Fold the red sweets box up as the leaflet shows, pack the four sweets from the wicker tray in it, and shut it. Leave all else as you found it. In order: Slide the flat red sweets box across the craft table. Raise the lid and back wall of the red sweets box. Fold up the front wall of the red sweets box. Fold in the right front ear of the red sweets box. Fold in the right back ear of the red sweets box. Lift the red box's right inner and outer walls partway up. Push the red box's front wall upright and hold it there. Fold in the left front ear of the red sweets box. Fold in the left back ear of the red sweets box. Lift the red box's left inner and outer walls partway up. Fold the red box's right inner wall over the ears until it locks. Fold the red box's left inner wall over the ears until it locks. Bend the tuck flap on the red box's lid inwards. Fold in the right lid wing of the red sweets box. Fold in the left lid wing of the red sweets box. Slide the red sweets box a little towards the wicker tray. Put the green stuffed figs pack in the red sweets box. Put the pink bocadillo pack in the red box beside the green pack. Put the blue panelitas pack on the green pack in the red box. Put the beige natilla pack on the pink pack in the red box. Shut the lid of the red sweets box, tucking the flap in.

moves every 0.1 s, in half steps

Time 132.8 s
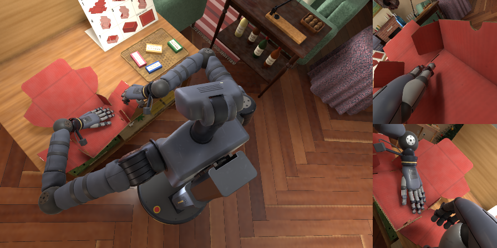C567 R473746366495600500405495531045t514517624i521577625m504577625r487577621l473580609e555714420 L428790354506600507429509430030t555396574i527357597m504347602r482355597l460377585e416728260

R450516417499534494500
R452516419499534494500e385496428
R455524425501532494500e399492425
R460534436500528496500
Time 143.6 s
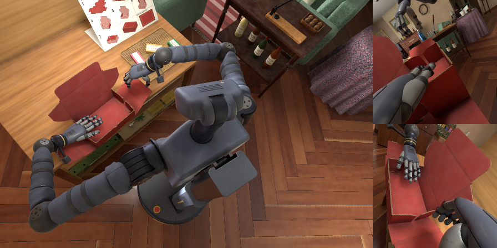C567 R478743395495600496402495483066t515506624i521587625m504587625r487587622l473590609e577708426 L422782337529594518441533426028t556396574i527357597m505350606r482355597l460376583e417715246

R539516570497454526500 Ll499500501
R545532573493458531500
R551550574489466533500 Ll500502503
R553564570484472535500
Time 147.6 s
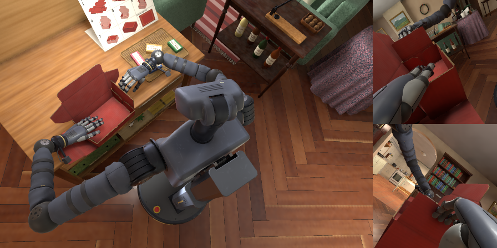C567 R467756392454571447453430447066t515506624i521587625m504587625r487587622l473590609e573741412 L423782336532593516442533425028t555396574i527357597m505350606r482355597l460377585e417714246

R498500500 Lt502501500
Rm499500501 L505518494t505502501
Ll499500500
Lt501501501
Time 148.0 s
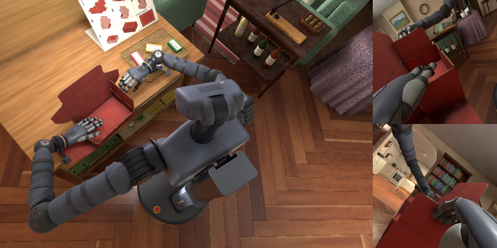C567 R467756392454571447453430447066t515506624i521587625m504588626r487587622l473590609e573741412 L423782336532593515442532425029t558397574i527357597m505350606r482355597l461378586e417714246

hold
Lt499500500
R496502500m500500499
Lt500500499
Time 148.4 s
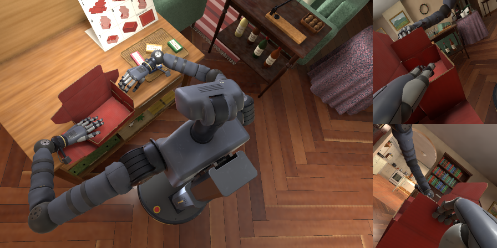C567 R467756392454571447453430447066t515506624i521587625m504587625r487587622l473590609e573741412 L423782336532593516442532425028t555396574i527357597m505350606r482355597l460377585e417714246

Lt501500500
Ri500501500 Lt500500501l500500499
Lt500500501
Lt502501501
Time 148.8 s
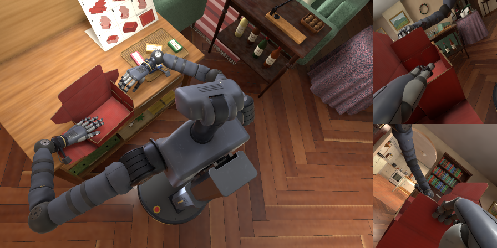C567 R467756392454571447453430447066t515506624i521587625m504587625r487587622l473590609e573741412 L423782336532594516442532425027t554395574i527357597m505350606r482355597l460377585e417714246

Ll500500501
Lt501501500l499500500
L502516498t503502500l500500501
L500516500
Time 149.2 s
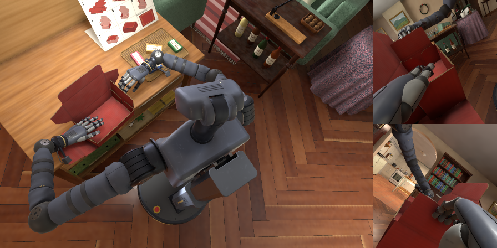C567 R467756392454571447453430447066t515506624i521587625m504587625r487587622l473590609e573741412 L423782336532593516442532425028t554396574i527357597m505349606r482355597l460377585e417714246

Ri500502500 L500518500502500500500t503501500
L500518500502500502500t502501500
L500518498t502501500
hold
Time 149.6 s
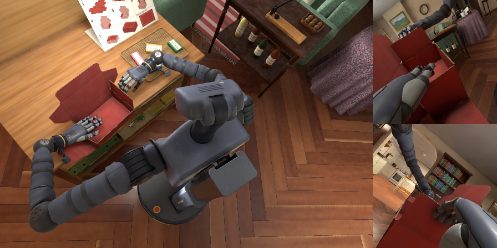C567 R467756392454571447453430447066t515506624i521588625m504587625r487587622l473590609e573741412 L422782337531594517442533426028t555396574i527357597m505349606r482355597l460377585e417715246

Lt505502501
Lt505502501
Lt503501501l499500500
Lt498500500
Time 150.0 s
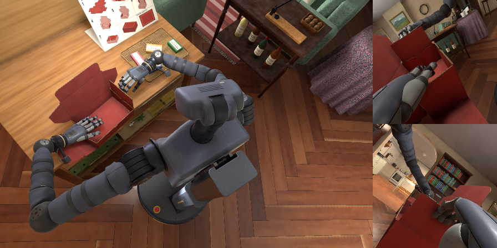C567 R467756392454571447453430447066t515506624i521588625m504587625r487587622l473590609e573741412 L422782337531594516442533426029t559397574i527357597m505349606r482355597l460377585e417715246

Lt499500500
R490502495500498500500 L502518498t499500500l500501501
R475502489500494500500 L502522498t500500501
R464508480500494500500
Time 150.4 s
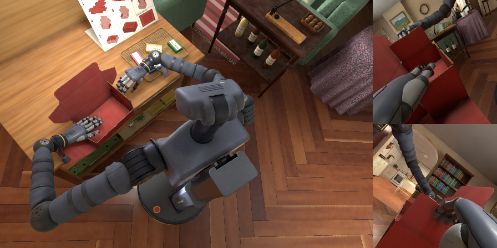C567 R464756391455571446454430446066t515506624i521588625m504587625r487587622l473590609e570741411 L422783337531594516442533426028t556396574i527357597m505349606r482355597l460377586e417716247

R463516470e467502491 L502522496l500499498
R467522467e475504491 Lt501501500
R471526467502500498500 Lt502501500l500500499
R473534471509500495500 Lt502501500
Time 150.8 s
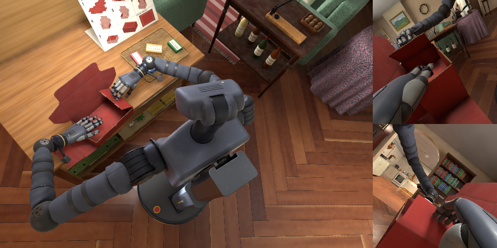C567 R457761384456572446454430445066t515506624i521588625m504586625r487587622l473590609e563742409 L422783337531594517442532426028t554396574i527357597m505349606r482355597l460377584e417716247

R477538472515500489500
R482540478522500482500i500499500m501501501 L505520494
R485540484528500477500 Ll501501502
R491530493526500479500
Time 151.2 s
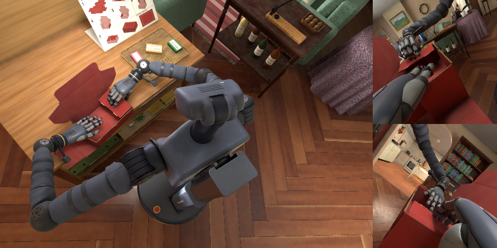C567 R454769381465583457447445435067t515506624i521588625m504588625r487587622l473590609e559739410 L422783337531594516442532426028t554396574i527357597m505349606r482355597l460377584e417716247

R496514498 Lt503502500l500501501
hold
Lt503501500
Ri500499500 Lt505502501l500501501
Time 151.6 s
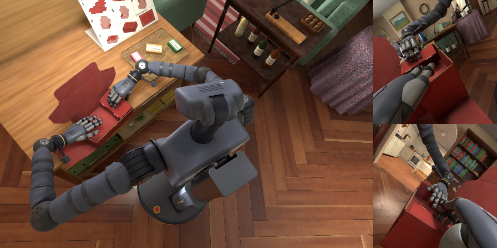C567 R454770380469587462445451432066t515506624i521588625m505588625r487587622l473590609e558737411 L422783337531594516442532426028t555396574i527357597m505349606r482355597l460378585e417716247

R498502500502500498500t500505500i500499500r500496500l500496500 Lt505502501l500500501
R494506501509498493500t500506500i499500500r500495500l500495500 Lt501501500
R487512505515496487500i500501500l499495500 Ll500500501
R488512503518496486500t500505500i500497500m499498500l499499500 Lt499500500l500499500
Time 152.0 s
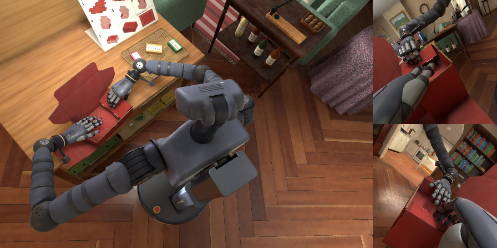C567 R453772381475591468444460428062t515511624i521588625m505588625r487584622l472584609e555735411 L422783337531594516442532426028t555396574i527357597m505349606r482355597l460377586e417716247

R492512499520498486500t500506500i500495500m499497500 Lt501500500
R496514498520500486500t500506500i500495500m500496500l500499500e481468510 Ll500501501
R496514498518500486500t500506500i500496500m500496500r500498500l500498500 Lt500500501l500503503
R496514498515500487500t500506500i500496500m500496500r500499500l500497500 Lt501501501l499499498
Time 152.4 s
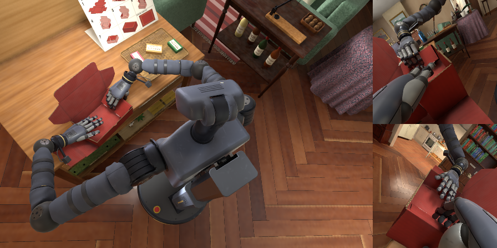C567 R453774381483596479441473424054t515515624i521584625m504584625r487582622l472583609e551728413 L422783337531594517441532426028t556396574i527357597m505349606r482355597l461380588e417716247

R498514498513500489500i500496500m500496500r500499500l500497500
R498512498511500489500t500506499i500496500r500499500l500497500 Ll499496494
R498512498511500489500t500506499i500496500m500497499l500497500 Ll499496495
R498510498513500489500t500506499i500496500m500497499l500497500 Ll499497495
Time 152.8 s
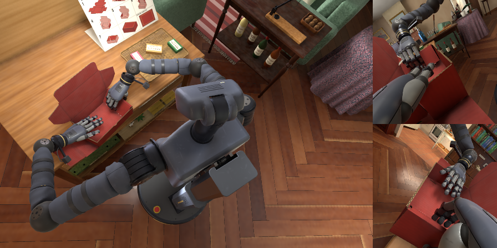C567 R454776382492599490439487422046t515519624i521579625m504580625r487581622l472579609e548725413 L422783337531594516442532425028t555396574i527357597m505349605r482355597l460378586e417716247

R498510500515498487500t500507500i500496500m500496500r500499500 Ll499497495
R498508500513498489500t500508499i500496500l500498500 Ll500498496
R498508500509500493500t500508499i500495500m500497500r500498500l500498500 Ll500498496
R500506502505500494500t500510498i500494499m500496499l500497500 Ll500498496
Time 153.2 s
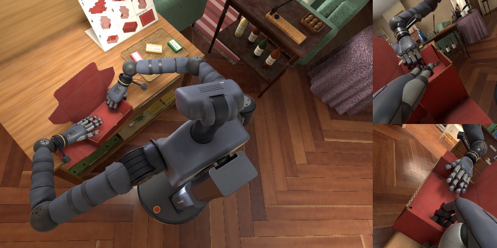C567 R454777382499600498439497421039t515522624i521575625m504577625r487580622l472576609e544721413 L422783337531594516442532425028t555396574i527357597m505349605r482355597l460377586e417716247

R500506502504500496500t500511498i500494499m500496499r500498500 Ll499498495
R500506500504500496500t500511498i500494499m500496500r500498500l500497500 Ll499498495
R500504500504500496500t500511498i500494499m500496500r500498500 Ll499498494
R498504500t501511498i500493499m500496500r500498500l501498500 Ll499497493
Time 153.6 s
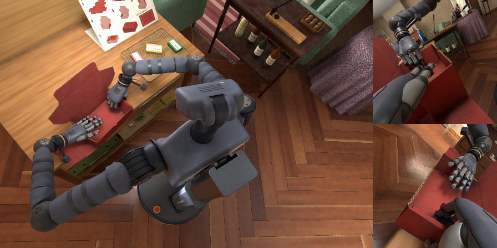C567 R455778383501600501439502421030t515528623i521572625m504573625r487577622l472573609e544720413 L422783337531594516442532425028t555396574i527357597m505349605r482355597l460375583e417716247

R498504500502500498500t501512497i500493499m500495499r500497500l501498500
R498504500502500498500t501513497i500493499m500495499l500498500 Ll500498495
R498504500502500496500t501514497i500492499m500495499r500497499l500497500 Ll500499498
R500504500504500496500t501515496i500492498r500497499 Ll501500500
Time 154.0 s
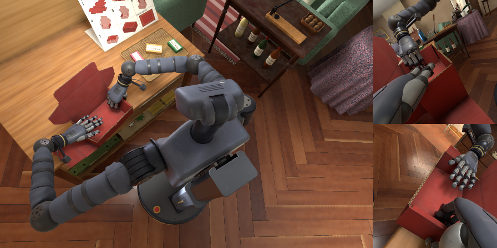C567 R455778384503600504438505421025t515530623i521570625m504571624r488574621l472570609e543719413 L422783337531594516442532425028t555396574i527357597m505349605r482355597l459373577e417716247

R500504500504500496500t501515496i500490498m500494499l500498500 Lt501501500l500501502
R500504502504498496500t501517495i499489498m500493499r500498500l500498500 Ll500501503
R502504502505498494500t502518495i499489498r500498500 Lt501501500l500501503
R502504502505500494500t502519494i499488497m501493498r500498500 Ll500501503
